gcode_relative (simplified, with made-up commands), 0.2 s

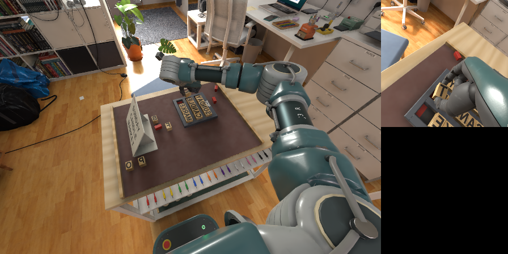R 635 -214 76, 21 6 -98, 29 -96 0, 14, tips 15 27 124, 15 67 125, 7 44 65, -10 41 58, -21 41 52. Base. Camera 122 -30 549, 54 -21 -81, -36 -93 0

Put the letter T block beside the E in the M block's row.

G91 G1 X-7.1 Y25.2 Z-4.6 A-0.3 B0.2 C-10.4 S0.3
M100 (middle) 0.0 1.0 -1.5
M100 (ring) -0.9 0.7 -0.3
M100 (little) -0.1 0.2 -1.0
